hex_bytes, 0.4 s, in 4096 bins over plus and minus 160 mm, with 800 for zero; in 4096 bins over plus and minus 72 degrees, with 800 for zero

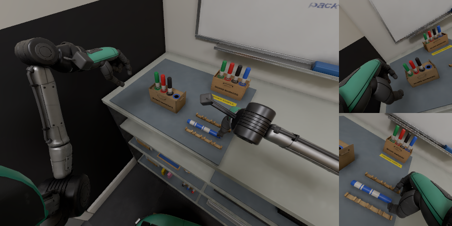R 163 420 283, -17 98 11, 56 1 83, 19, tips 15 23 124, 15 70 126, 6 44 74, -10 40 66, -22 39 59. L -156 285 401, 27 94 20, -44 31 -84, 18, tips 15 -24 125, 15 -70 126, 6 -43 74, -10 -40 66, -21 -39 60. Base. Head 16 42. Camera 482, -3 76 65, 100 4 0

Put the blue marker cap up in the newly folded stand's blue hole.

7F47FC836800800800CEC800800800800800800800800800800800800800800800800800800800800800D03800800800800800800800800800800800800800800800800800800800800
